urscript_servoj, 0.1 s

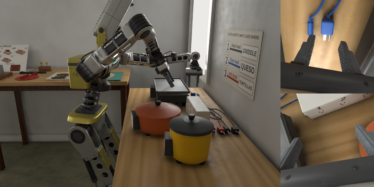R joints 130 2 -113 106 -86 65 -80, 419 48 192, 50 1 -87, 2 -100 0, 100. L joints 75 41 -55 44 64 -99 -89, 564 434 81, 0 -1 -100, -100 -6 0, 44. Torso joints 413. Base. Camera 437 -1199 504, -15 95 -29, 99 15 -1
servoj([2.2672, 0.0360, -1.9774, 1.8543, -1.5046, 1.1308, -1.3937]) # right
rq_move(23) # right
servoj([1.3027, 0.7173, -0.9551, 0.7736, 1.1197, -1.7212, -1.5466]) # left
rq_move(152) # left
set_torso([0.413])
set_base([0.000, 0.000, 0.0000])

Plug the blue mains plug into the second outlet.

servoj([1.2954, 0.7149, -0.9543, 0.7688, 1.1179, -1.7093, -1.5465]) # left
set_base([0.000, 0.000, 0.0001])
